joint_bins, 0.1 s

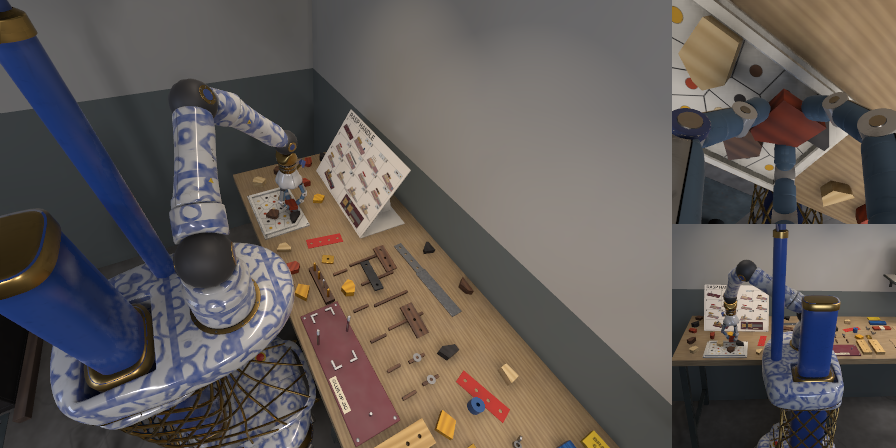R joints -81 54 -39 98 47 45 101, 352 389 60, 0 0 -100, 13 -99 0, 32, tips 0 -21 146, 20 12 146, -23 14 146. Torso joints 591. Base. Camera 119 -416 842, 32 60 -74, 90 -43 4

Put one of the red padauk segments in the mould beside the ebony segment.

128 128 128 128 128 128 128 30 128 128 128 128 128 128 128 128 128 128 128 128 128
